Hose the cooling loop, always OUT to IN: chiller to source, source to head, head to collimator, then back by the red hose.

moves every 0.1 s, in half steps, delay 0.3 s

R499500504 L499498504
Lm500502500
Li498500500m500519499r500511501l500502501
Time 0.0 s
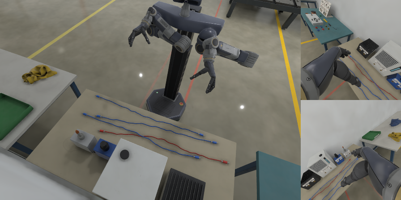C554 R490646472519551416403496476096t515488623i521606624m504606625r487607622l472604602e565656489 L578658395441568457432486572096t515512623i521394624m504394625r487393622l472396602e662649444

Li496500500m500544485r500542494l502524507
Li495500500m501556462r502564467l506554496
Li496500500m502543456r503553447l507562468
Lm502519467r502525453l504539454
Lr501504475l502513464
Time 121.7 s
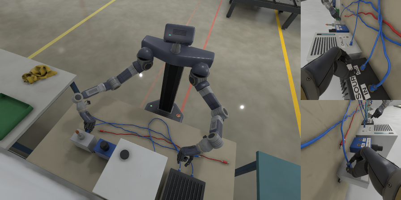C554 R402748361478570432595500469003t515535624i517560626m507545563r490543556l478542551e437728455 L559733306475572435593500463015t515475624i515431626m506457574r490460566l479461560e632724386

Rt501528488i502470486
Rt502531485i503467483
R504496499t502533484i504465482
R503494497t503533483i506465481
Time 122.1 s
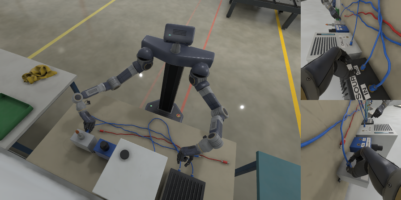C554 R402748361478570432595500469002t516535624i518560626m507545563r490543556l478542551e437728455 L559733305475572435593500463015t515475624i515431626m506457574r490460566l479461560e632724386

R500494492
R497494487t503533483
R494494482
R492496482
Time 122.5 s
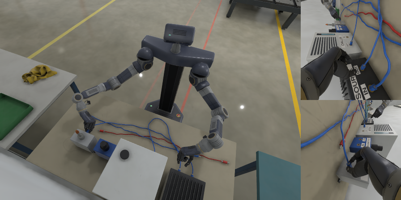C554 R402748360478570432595500469002t516536623i516560626m507545563r490543556l478542551e437727454 L559733306475572435593500463015t515475624i515431626m506457574r490460566l479461560e632724386

R492496482
R490496479t502532484i507464480
R490496479
R490496479
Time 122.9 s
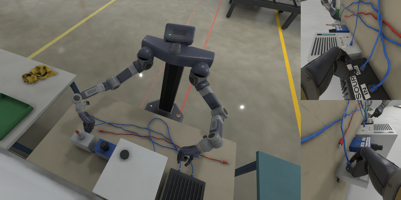C554 R402748359479571432595499470001t518536623i516560626m507545563r490543556l478542551e437724451 L559733306475572435593500463015t515475624i515431626m506457574r490460566l479461560e632724386

hold
hold
hold
R488498487
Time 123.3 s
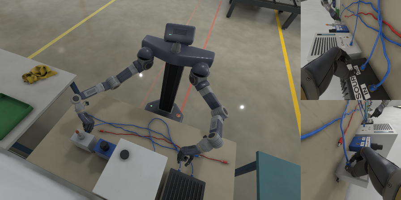C554 R401747358479571433595499470001t522536623i517559626m507545563r490543556l478542551e437722450 L559733306475572435593500463015t515475624i515431626m506457574r490460566l479461560e632724386

R484496488
R486496487
R491496486
R495498487
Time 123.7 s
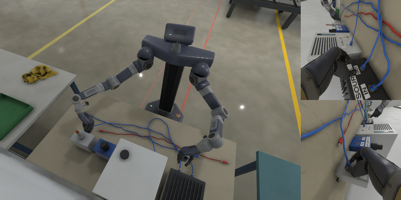C554 R401747358480571432596499470000t523537623i516560626m507545563r490543556l478542551e437721450 L559733306475572435593500464015t515475624i515431626m506457574r490460566l479461560e632723386

R495500485 L500500500
R493502486
R491502486
R486500487
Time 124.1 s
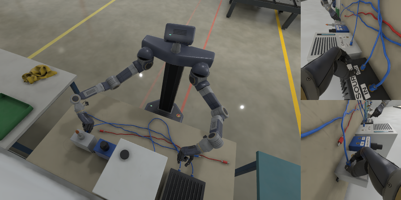C554 R401747358479571432595499470000t523537623i516560626m507545563r490543556l478542551e437721450 L559733306475572435593500463015t515475624i515431626m506457574r490460566l479461560e632724386

R486498487
R488498487
R491498486
hold
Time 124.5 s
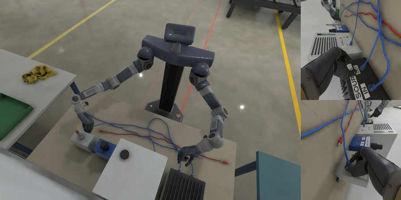C554 R401747358480571432596499471000t523537623i516560626m507545563r490543556l478542551e437720449 L560733306475572435593500464015t515475624i515431626m506457574r490460566l479461560e632724386

hold
hold
R495500493 L498500500
R500500500e497514516
R503500505
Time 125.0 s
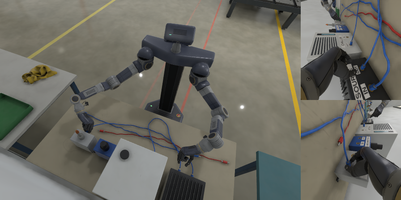C554 R401747358480571432596499470000t523537623i516560626m507545563r490543556l478542551e437721449 L559733306475572435593500463015t515475624i515431626m506457574r490460566l479461560e632724386

R504500509
R505500507
hold
hold
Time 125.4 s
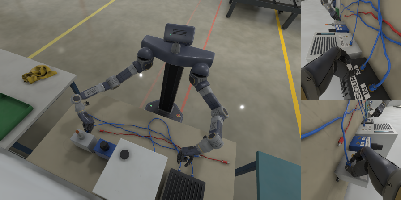C554 R401748358478570432595500470001t521537623i516560626m507545563r490543556l478542551e437724453 L559734305475572435593500464015t515475624i515431626m506457574r490460566l479461560e632723386

R502498502t499517494i503481493
Rt501500500i500499500
R500498502t500499500i500501500
Rt500498500i500503500
Rt500497499i500503499
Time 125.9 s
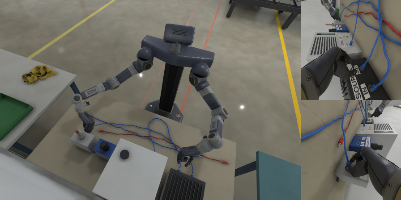C554 R401748358478570432595500469002t521536624i515560626m507545563r490543556l478542551e437725453 L559734305475572435593500464015t515475624i515431626m506457574r490460566l479461560e633724386

R502500502t498495500i500504499m500500502r500499502l500499501
R503500505498504502500t496496500m500501504r501497503l500498505
R505500507495506503500t495497501i500501500m500500505r500498506l500499504
R507500508495508503500m500497506r500499504l501498504
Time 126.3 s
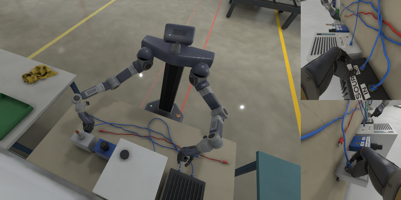C554 R401748358478570432595500469007t521533623i515563626m507545563r490543556l478542551e437724453 L559734305475572435593500464015t515475624i515431626m506457574r490460566l479461560e632724386

R507500508496508501500t497499500m500498506r500500503l501499505
Rt498500500r500500502
Rm500501503r500500502
Rm500500502r500500502
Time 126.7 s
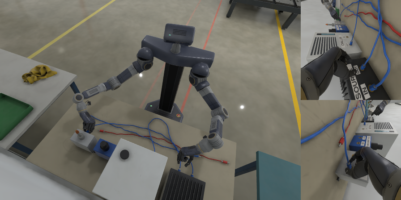C554 R402748359474567431593500464011t517529624i515566625m507543569r490541561l478539555e438731457 L559733305475572435593500463015t515475624i515431626m506457574r490460566l479461560e632724386

Rm500500502r500500502
Rr500500502
Rr500500502
Rt500504500i500496500
hold
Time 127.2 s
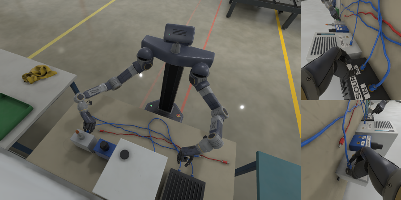C554 R402748360473567431593500464010t515529624i515565625m507543574r490540565l479539559e438731457 L559734305475572435593500464015t515475624i515431626m506457574r490460566l479461560e632724386

Rt500504500i500495500
Rt500504500i500495500
Rt500504500i500499500
Rt500505499i501494498
Rt502518493i504481492m500500498r500500498l500501498
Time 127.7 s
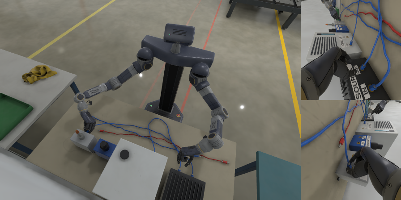C554 R402748360473567431593500464005t515533624i515562626m507543574r490540566l479539559e438731457 L559734305475572435593500464015t515475624i515431626m506457574r490460566l479461560e632724386

Rt503530486i506469485m500500497r500500497l501500497
Rt504533483i506466482
Ri506466482m500500497r500500497l501501497
Rm500500497r500500497l501500498
